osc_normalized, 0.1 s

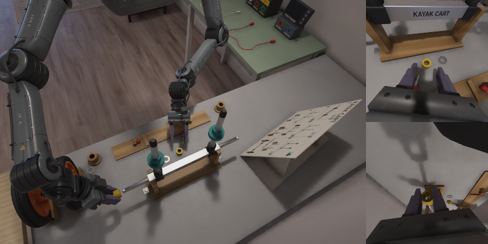R 611 -385 117, 20 47 -86, -98 2 -21, 28. L 488 -63 59, 67 -32 -67, -44 -90 0, 50. Base. Camera 866 -291 885, -45 29 -84, 48 88 4

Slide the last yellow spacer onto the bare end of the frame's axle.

[-0.003, 0.020, -0.006, 0.000, 0.001, -0.014, 1.00, 0.036, -0.014, -0.037, 0.000, 0.000, 0.000, -0.05, 0.000, 0.000, 0.000]
